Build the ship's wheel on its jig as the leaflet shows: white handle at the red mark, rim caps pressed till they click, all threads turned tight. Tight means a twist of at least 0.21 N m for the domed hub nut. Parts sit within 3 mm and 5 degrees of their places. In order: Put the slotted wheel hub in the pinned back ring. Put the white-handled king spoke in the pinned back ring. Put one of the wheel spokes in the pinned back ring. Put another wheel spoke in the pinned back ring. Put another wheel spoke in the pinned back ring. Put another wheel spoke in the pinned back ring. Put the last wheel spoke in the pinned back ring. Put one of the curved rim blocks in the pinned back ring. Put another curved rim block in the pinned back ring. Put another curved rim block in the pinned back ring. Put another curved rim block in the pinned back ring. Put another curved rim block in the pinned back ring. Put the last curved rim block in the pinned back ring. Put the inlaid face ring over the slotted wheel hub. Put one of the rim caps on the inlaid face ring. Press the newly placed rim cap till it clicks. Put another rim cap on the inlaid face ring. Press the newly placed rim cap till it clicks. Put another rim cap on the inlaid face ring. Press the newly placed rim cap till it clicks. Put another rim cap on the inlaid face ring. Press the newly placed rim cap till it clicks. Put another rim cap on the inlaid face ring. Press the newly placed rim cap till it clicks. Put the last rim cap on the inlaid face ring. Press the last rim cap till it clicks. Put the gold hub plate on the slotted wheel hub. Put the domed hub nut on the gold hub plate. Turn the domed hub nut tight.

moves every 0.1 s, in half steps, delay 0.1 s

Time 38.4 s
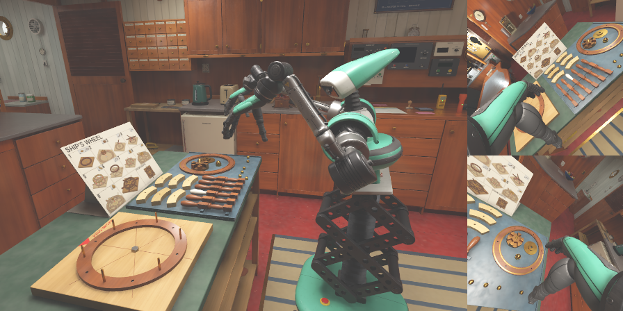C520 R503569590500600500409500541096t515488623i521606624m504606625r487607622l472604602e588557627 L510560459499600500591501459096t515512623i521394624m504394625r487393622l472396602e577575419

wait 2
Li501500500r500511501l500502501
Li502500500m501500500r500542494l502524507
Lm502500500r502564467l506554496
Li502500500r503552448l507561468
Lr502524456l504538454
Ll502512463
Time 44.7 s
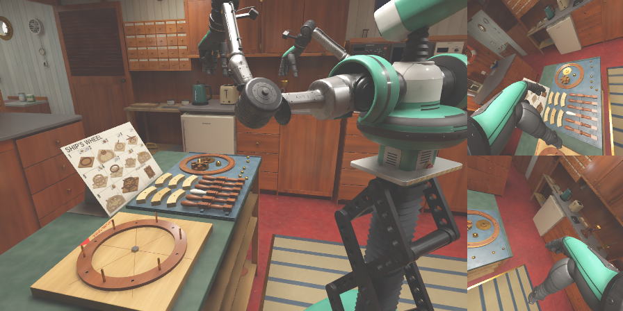C520 R567523596500600500458500591096t515488623i521606624m504606625r487607622l472604602e646521553 L486514492500600501542501409096t515512623i524395624m506394625r490460567l479461559e511528417

B471540429
B472540430
B472540431
B472540431
B472538432
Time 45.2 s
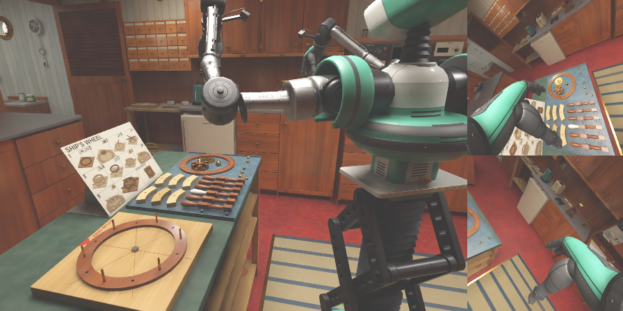C520 R589523586500600500483500599096t515488623i521606624m504606625r487607622l472604602e654521524 L484514507500600501517501401096t515512623i524395624m506394625r490460567l479461559e489528428

B473537434
B474536437
B475535439
B476534441
B477532444
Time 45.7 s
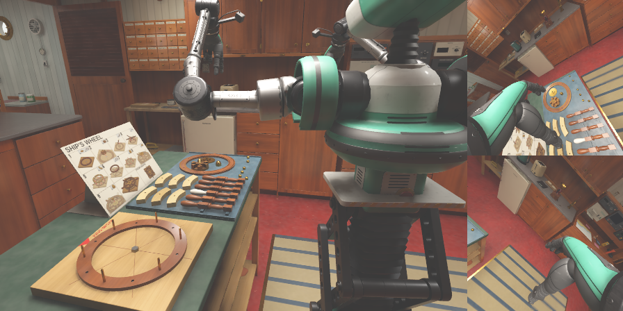C520 R606523572500600500507500600096t515488623i521606624m504606625r487607622l472604602e655521497 L485514520500600501492501400096t515512623i524395624m506394625r490460567l479461559e471528443

B478530447
B479528450
B480526453
B482524457
B484522462
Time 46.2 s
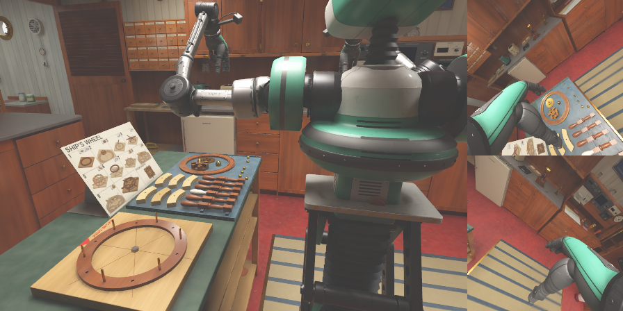C520 R618523559500600500527500596096t515488623i521606624m504606625r487607622l472604602e651521475 L489514531500600501473501404096t515512623i524395624m506394625r490460567l479461559e460528458

B486520466
B487517469
L502500501 B489514473
R503500499499500502500 B490512478
B492510484
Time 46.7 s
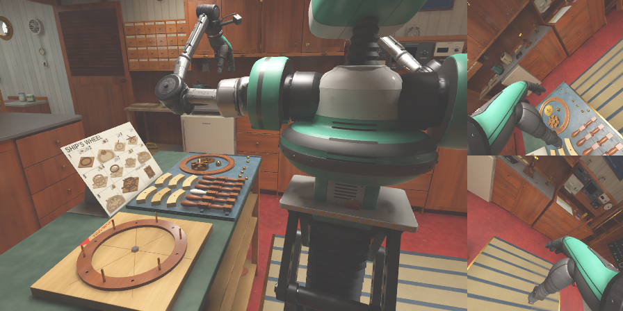C520 R623523549500600500538500592096t515488623i521606624m504606625r487607622l472604602e646521462 L492514538500600501461501408096t515512623i524395624m506394625r490460567l479461559e455528468

B494507488
B497504492
hold
hold
hold
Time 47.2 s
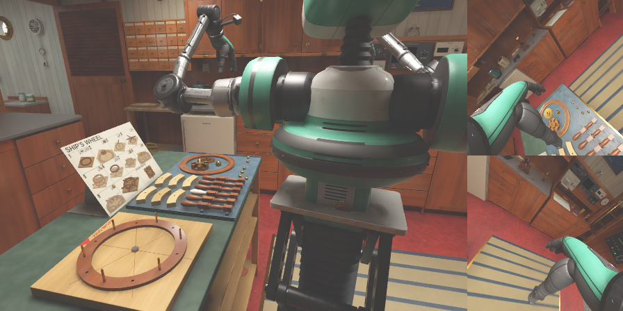C520 R625523545500600500542500591096t515488623i521606624m504606625r487607622l472604602e644521458 L493514540501600501458501409096t515512623i524395624m506394625r490460567l479461559e453528472

hold
hold
R498498499
hold
hold
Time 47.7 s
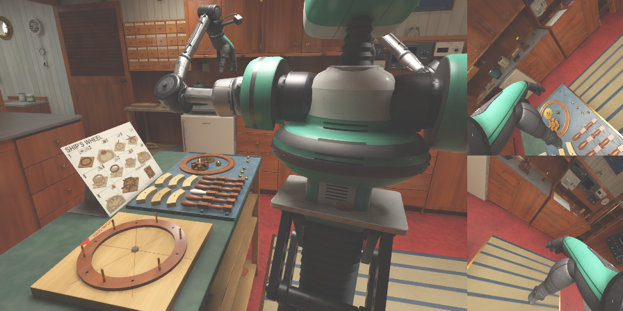C520 R625523545499600500542500591096t515488623i521606624m504606625r487607622l472604602e644521458 L494514540500600501458501409096t515512623i524395624m506394625r490460567l479461559e453528472

hold
L500498500
L490498503503498499500
L477498508506496496500
L461498513509494493500
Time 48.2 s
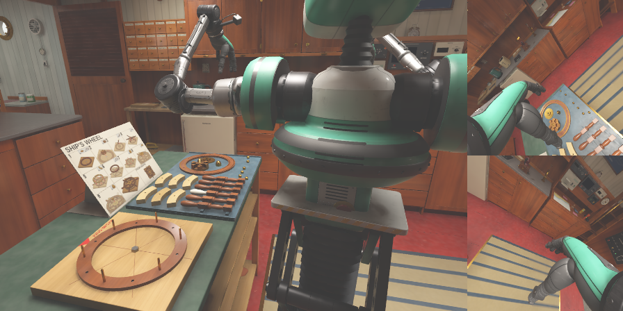C520 R625523546499600500542500591096t515488623i521606624m504606625r487607622l472604602e644521458 L492514540501600502459502409096t515512623i524395624m506394625r490460567l479461559e453528472

L442498516512490492500
L424502520514486491500
L406510521517482489500
L389524521518476488500
L371542517517472485500
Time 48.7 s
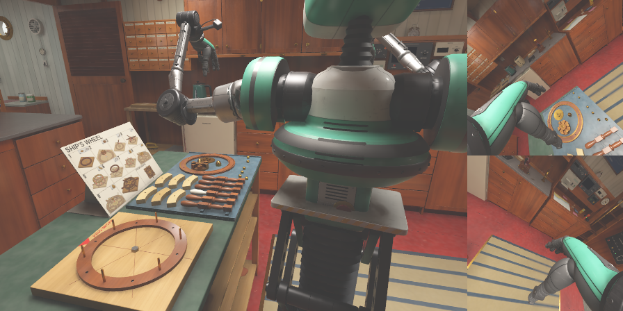C520 R625523546499600500542500591096t515488623i521606624m504606625r487607622l472604602e644521458 L473515546509598515471517406096t515512623i524395624m506394625r490460567l479461559e454539471

L355566508512468485500
L344594498510464487500e533584493
L339626485504462489500e547590501
L346650470498464493500e557584509
L369658462491470501500e563568520
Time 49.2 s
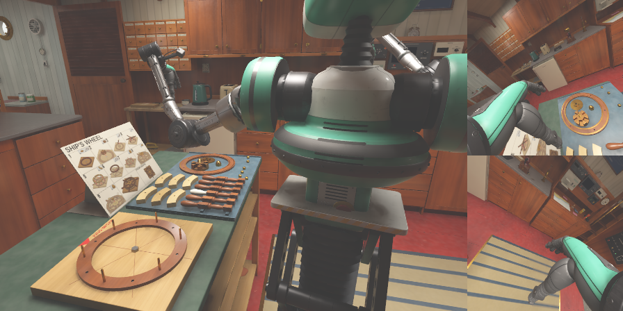C520 R625523546499600500542500591096t515488623i521606624m504606625r487607622l472604602e644521458 L434539546516595528504527404096t515512623i524395624m506394625r490460567l479461559e461560469

L399646463488478508500e566546534
L431622469486488514500e565524549
L458598475485496516500e561504558
L479580483483504515500e557488563
L495570490482512512500e553474563
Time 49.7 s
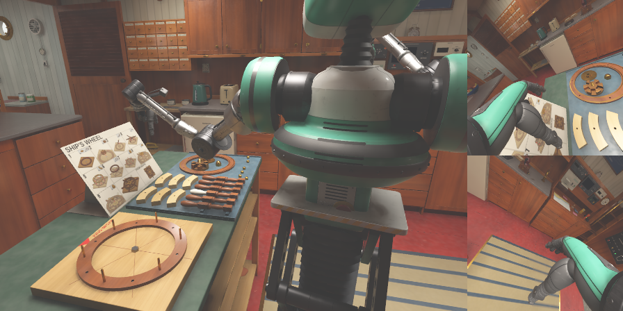C520 R625523546499600500542500591096t515488623i521606624m504606625r487607622l472604602e644521458 L413573538506598520515518403096t515512623i524395624m506394625r490460567l479461559e478570479

L512564496483518511500e549466562
L527556502483524506500e547460557
L538546508485528505500e542454553
L543534510488532504500e538450547
L546522514490534503500e533446541
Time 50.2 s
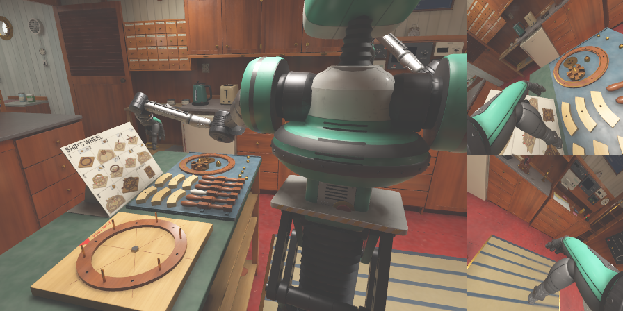C520 R625523546499600500542500591096t515488623i521606624m504606625r487607622l472604602e644521458 L419589538502600505494506400096t515512623i524395624m506394625r490460567l479461559e491561495

L545512515492534503500e527446534
L544504515495532502500e523448528
L540498513496530500500e518450524
L534494511497528501500e516454519
L528492511499524502500e511460515
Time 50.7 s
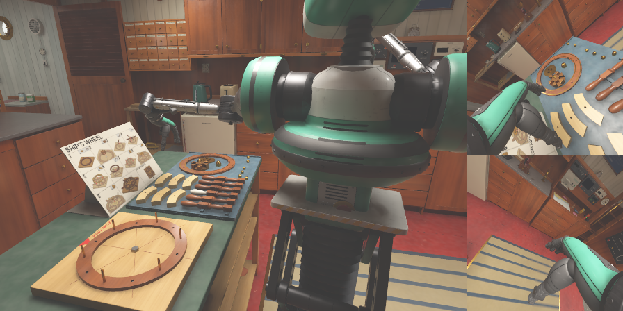C520 R625523546499600500542500591096t515488623i521606624m504606625r487607622l472604602e644521458 L431591541501600500464500407096t515512623i524395624m506394625r490460567l479461559e498547504

L524490509500520500500e509466510
L519492505500516500500e506476507
L513494505502512501500e505484504
Le501490503
L502498501
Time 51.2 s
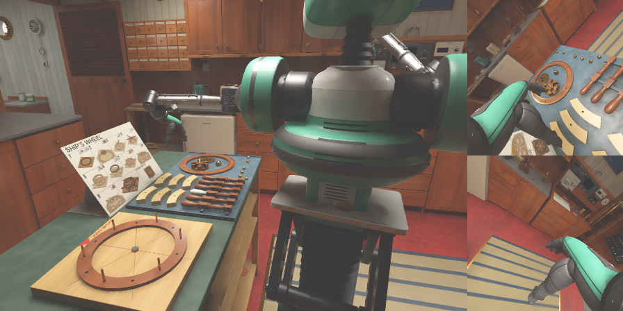C520 R625523546499600500542500591096t515488623i521606624m504606625r487607622l472604602e644521458 L436589544500600501450501413096t515512623i524395624m506394625r490460567l479461559e500539507

hold
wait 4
B501500500
B506501500
B513503500
B519504500
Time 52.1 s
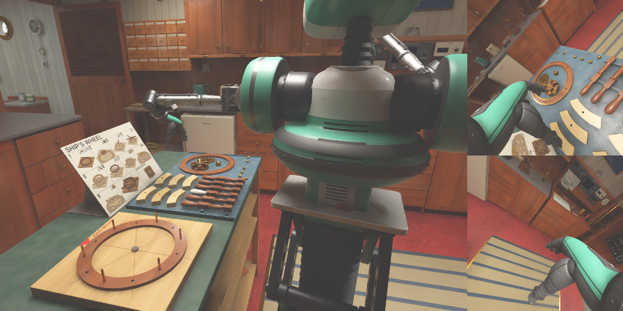C520 R625522546499600500542500591096t515488623i521606624m504606625r487607622l472604602e644521458 L436589544500600501450501413096t515512623i524395624m506394625r490460567l479461559e501539508

L502504507498500499500 B525505500
B530506501
B534507501
B536507500
B538508500
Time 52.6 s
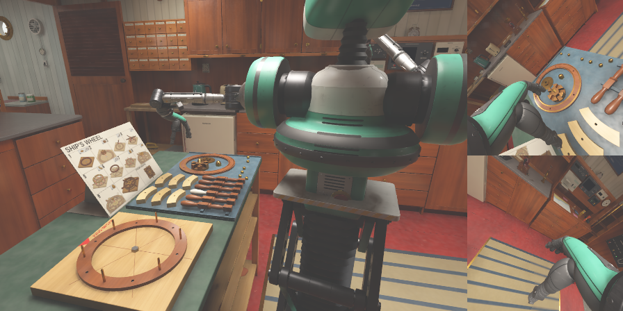C520 R628523560499600500542500591096t515488623i521606624m504606625r487607622l472604602e647521472 L440589558500600500450501413096t515512623i524395624m506394625r490460567l479461559e503539521

B539508501
B538508501
B537507500
B534507500
B530506500
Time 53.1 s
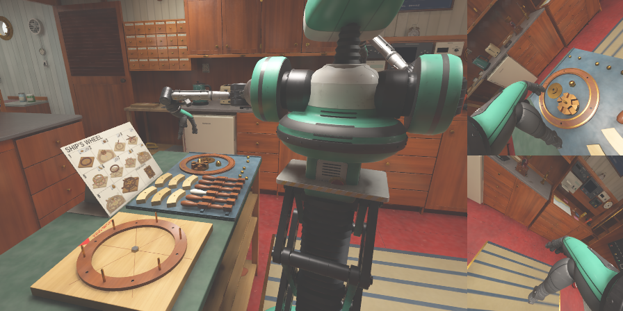C520 R633523581499600500542500591096t515488623i521606624m504606625r487607622l472604602e652521493 L444589578500600500450500413096t515512623i524395624m506394625r490460567l479461559e508539541

B524505500
B519504500
B513503500
B507501500
hold
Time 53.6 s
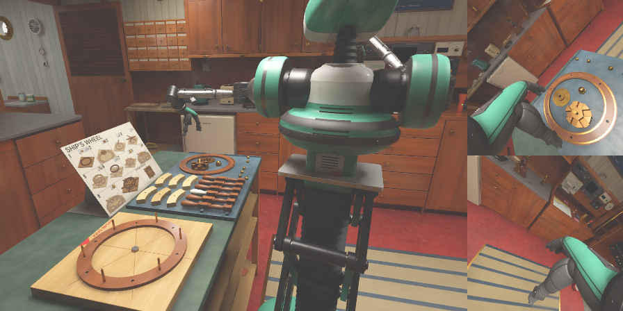C520 R636523593499600500542500591096t515488623i521606624m504606625r487607622l472604602e655521505 L447589590500600500450500413096t515512623i524395624m506394625r490460567l479461559e511539553

hold
hold
hold
hold
hold
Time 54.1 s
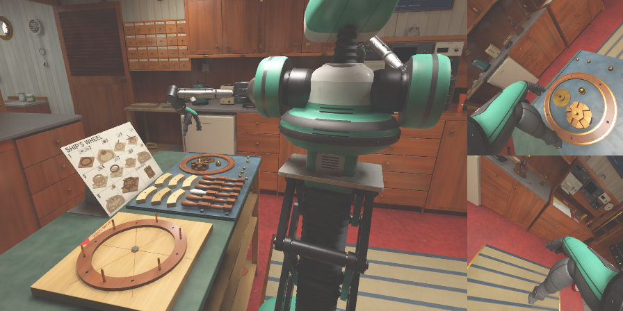C520 R636523593499600500542500591096t515488623i521606624m504606625r487607622l472604602e655521505 L447589590500600500451501413096t515512623i524395624m506394625r490460567l479461559e511539554

hold
hold
hold
hold
L504522500500492500500
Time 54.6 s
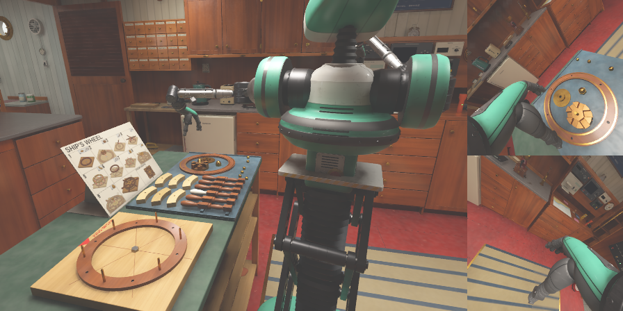C520 R636523593499600500542500591096t515488623i521606624m504606625r487607622l472604602e655521505 L447589590500600500451500413096t515512623i524395624m506394625r490460567l479461559e511539554

L511548500500482500500
L514568501500470500500
L515578499500460500500
L518586498500452500500
L520588499499448502500e558518501
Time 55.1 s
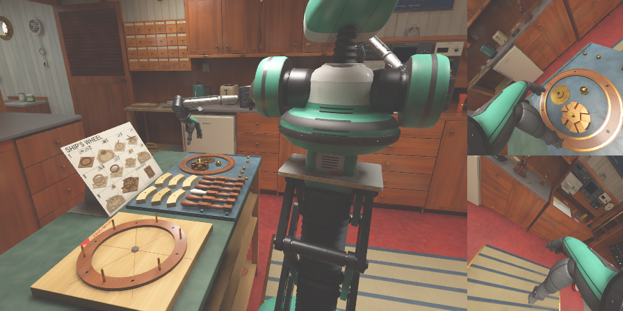C520 R636523593499600500542500591096t515488623i521606624m504606625r487607622l472604602e655521505 L450602590501600500469501405096t515512623i524395624m506394625r490460567l479461559e518544554

L518582498499454502500e549512500
L515572499500462500500
L513560499500472500500
L511546500499482502500
L504526500499490502500
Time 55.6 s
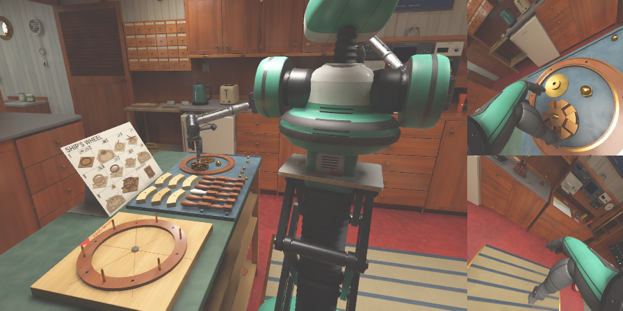C520 R636523593499600500542500591096t515488623i521606624m504606625r487607622l472604602e655521505 L455623590501600500507500400096t515512623i524395624m506394625r490460567l479461559e529548554

hold
hold
hold
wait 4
L497508497500502500500
L491516495
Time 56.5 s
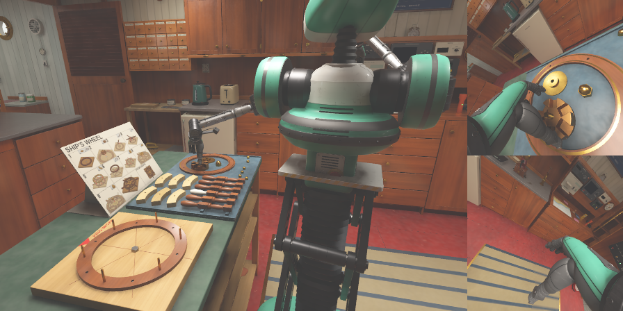C520 R636523593499600500542500591096t515488623i521606624m504606625r487607622l472604602e655521505 L455627590500600500511500401096t515512623i524395624m506394625r490460567l479461559e530549553

L493524495
L498528499
L500524500
L499518502
L499514502t500496501
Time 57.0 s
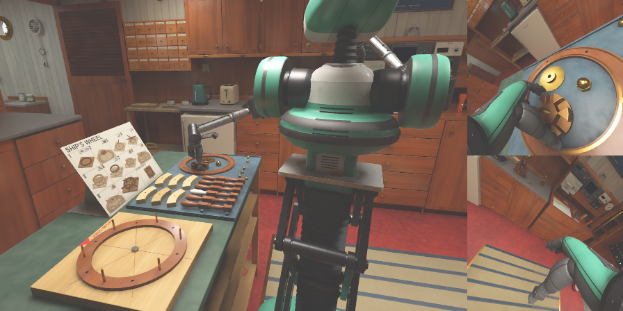C520 R636523593499600500542500591096t515488623i521606624m504606625r487607622l472604602e655521505 L454633589500600499511499401096t515516622i524395624m506394625r490460567l479461559e528553552

L501512503t501495502
L501508503503502499500t501493503
Lt501491503
Lt501491503
hold
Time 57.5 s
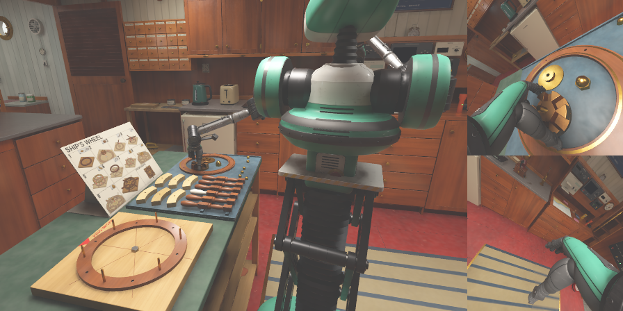C520 R636523593499600500542500591096t515488623i521606624m504606625r487607622l472604602e655521505 L454634589501600500510500401096t515514622i524395624m506394625r490460567l479461559e527554551

hold
Lt500491503i500506501m500503500
Lt500493502i500508501m500505500
Lt500499501i500507501m500505500
Li500501500m500505500
Li500499500m500505500
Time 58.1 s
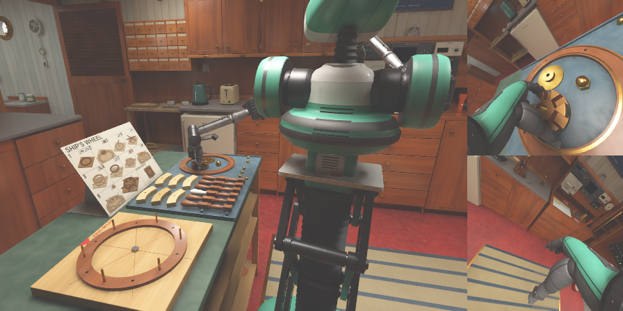C520 R637523593499600500542500591096t515488623i521606624m504606625r487607622l472604602e655521505 L454634589501600500510500401096t515513623i524401625m506398625r490460567l479461559e527554551

Lm500505500
Lm500505500
Lm500505500
Lt501497501i500502500m501500500
Lt501486504i499507501m500505500r500500498l500500499
Lt501474505i499512502m500511500r500500497l500500497
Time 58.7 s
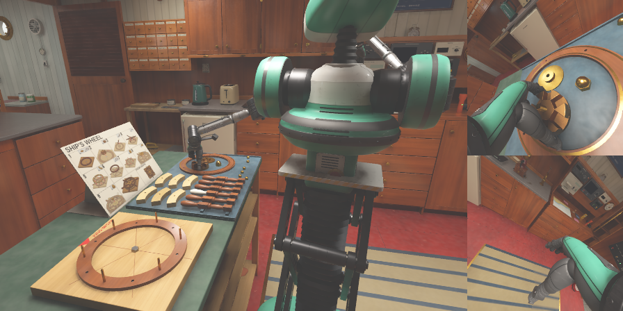C520 R636523593499600500542500591096t515488623i521606624m504606625r487607622l472604602e655521505 L454634590501600500510500401096t514514622i524401625m506404625r490460567l479461559e527554551

Lt501466505i499515502m500515499l501500497
Lt500470504i499515502m500516499r500500497
Lt500472503i499519501m500520498r500500497l501499497
hold
Li499519501r500500497l500500498
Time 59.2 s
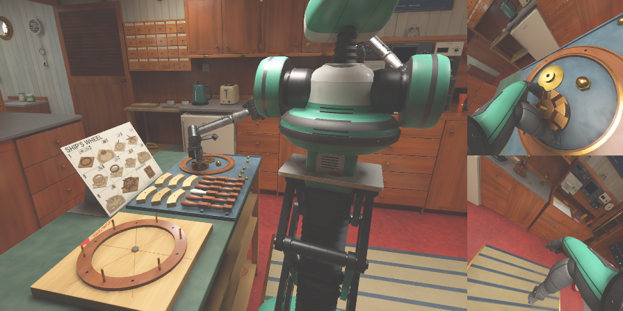C520 R636523593499600500542500591096t515488623i521606624m504606625r487607622l472604602e655521505 L454634590501600500510500401087t515506625i524403625m506405625r490460562l479461555e527554551

Lr500500497l500500498
hold
Lr500499497l500499498
L499496497e501492503
L500470496e505478508
L497440490502496501500
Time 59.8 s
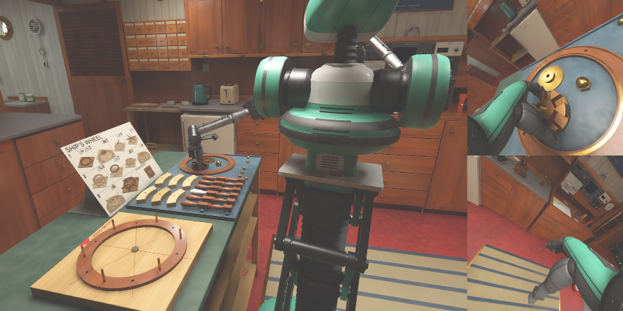C520 R636523593499600500542500591096t515488623i521606624m504606625r487607622l472604602e655521505 L454634590501600500510500400087t515506625i524403625m506405625r490459558l479460552e527553552

L494412472502488501500r500499499l500499499
L492400443500478500500
L489424408500466500500e524464509
L483458384500456500500r499499499e515476506
L480482374500450500500e503482503
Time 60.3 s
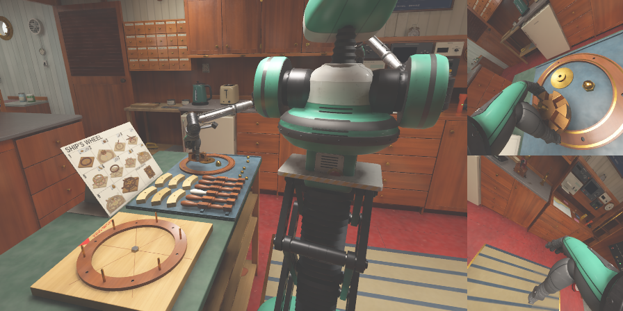C520 R636523593499600500542500591096t515488623i521606624m504606625r487607622l472604602e655521505 L452617578500600500525500403086t515506625i524404625m506406626r490458557l478459551e533545554

L478488374500444500500e501486503
L478488374501440498500e492486503
L479488372498436499500e486486503
L480488374498432499500e481482504
L482488375498432499500e475484503
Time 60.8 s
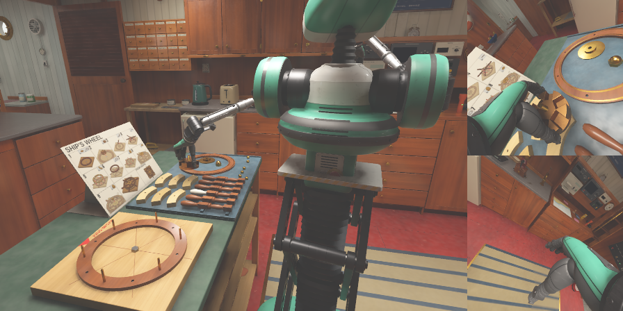C520 R636523593500600500542500591096t515488623i521606624m504606625r487607622l472604602e655521505 L446615545500600501570500429086t515506624i524404625m506406626r489458556l478459551e533541555

L481488377500430500500t500474503r500499500e466480504
L480488381500430500500e458478503
L482486381498430499500e451476500
L482486381497430501500e443472497
L482486381497430501500e436470494
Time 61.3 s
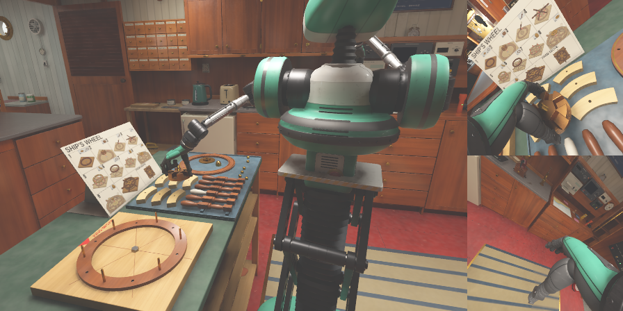C520 R636523593499600500542500591096t515488623i521606624m504606625r487607622l472604602e655521505 L441614513501600501599499485087t514507624i524405625m506406626r490457556l478459551e523537556

L482486381500430500500e423472487
L481486379500430500500e414472479
L481486377497430501500e406464470
L480484374497432501500
L481486372500434500500
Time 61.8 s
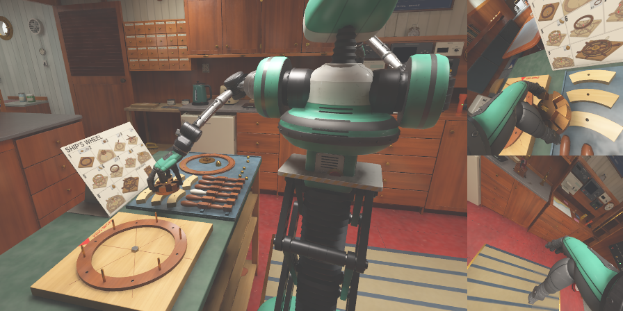C520 R636523593499600500542500591096t515488623i521606624m504606625r487607622l472604602e655521505 L436613482500600501588499548087t514507624i524405625m506406626r490457556l478459551e502529552

L479484372498436499500
L481486372497440501500
L481484372497446501500
L483484373499452502500
L482488379499458502500
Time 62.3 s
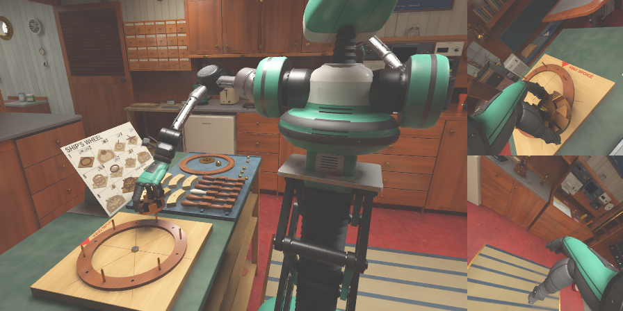C520 R636523593499600500542500591096t515488623i521606624m504606625r487607622l472604602e655521505 L430612448501600501548499588087t514507624i524405626m506406626r490457556l478459551e476523534

L484498391499466502500t500475503i498517501m501518498
L486516415499480502500
L492536443499492502500
L497546475499498502500
L498540493
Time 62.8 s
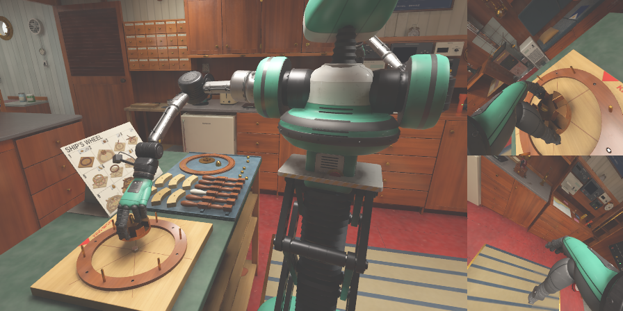C520 R636523593499600500542500591096t515488623i521606624m504606625r487607622l472604602e655521505 L426617422500600501524499597087t514507624i524405626m506406626r490457556l478459551e462528513

L499520504
hold
hold
hold
hold
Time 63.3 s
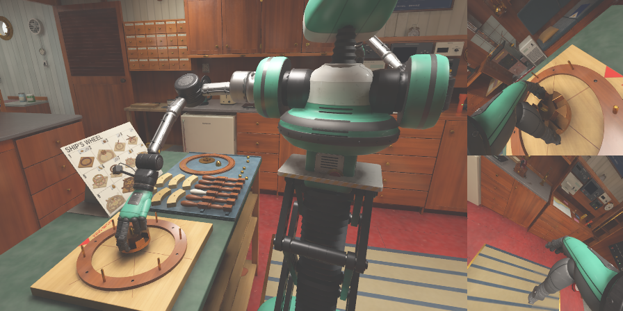C520 R636523593500600500542500591096t515488623i521606624m504606625r487607622l472604602e655521505 L426624422500600500524500597087t514507624i524405626m506406626r490457556l478459551e460530510

hold
L503490499
L504488500
hold
hold
hold
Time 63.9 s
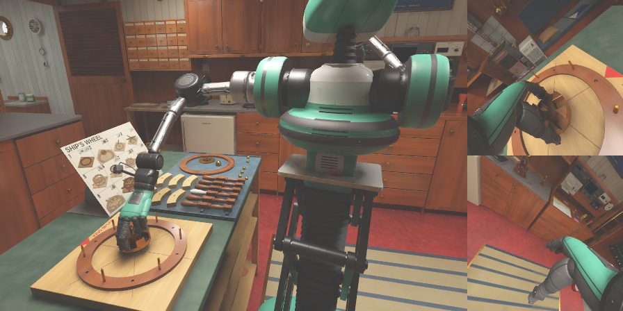C520 R636523593500600500542500591096t515488623i521606624m504606625r487607622l472604602e655521505 L426623422500600500524500597087t514507624i524405626m506406626r490457556l478459551e461530510

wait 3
L507492488496498509500
L513492477494496515500
L514490480496496511500t501476503i497517501
L507490492498498506500
hold
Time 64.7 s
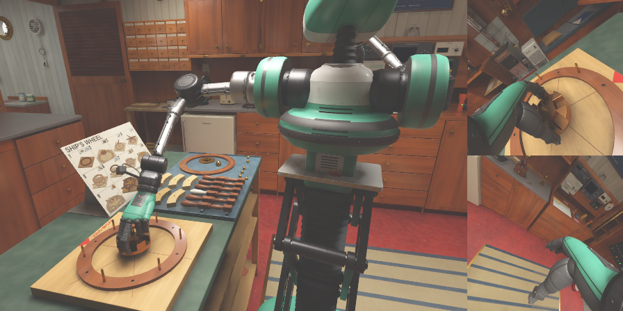C520 R636523593500600500542500591096t515488623i521606624m504606625r487607622l472604602e655521505 L427623418493600497522504598087t514507624i524405626m506406626r490457556l478459551e460530509

hold
hold
hold
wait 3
L502494501
L503498499499500502500
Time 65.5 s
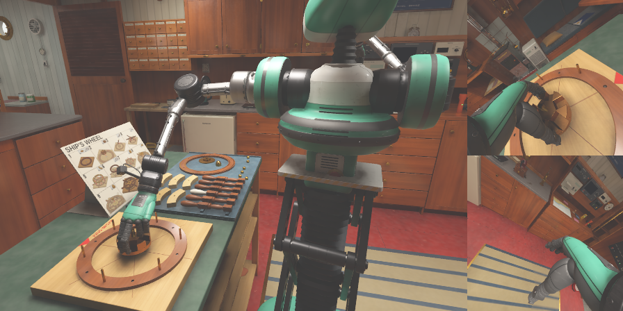C520 R636523593500600500542500591096t515488623i521606624m504606625r487607622l472604602e655521505 L427623418492600497521505598087t514508624i524406626m506407626r490457556l478459551e460530509

L503500499
L503498499
L503500499
L503502499
L503500499
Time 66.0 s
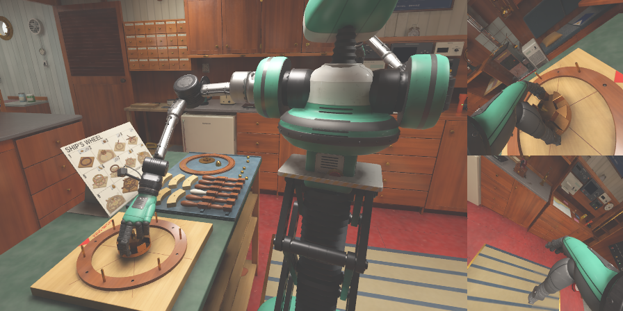C520 R636523593500600500542500591096t515488623i521606624m504606625r487607622l472604602e655521505 L427626418492600497521505598087t514508624i524406626m506407626r490457556l478459551e460531508

L502498501
L502498501
L504500501
hold
hold
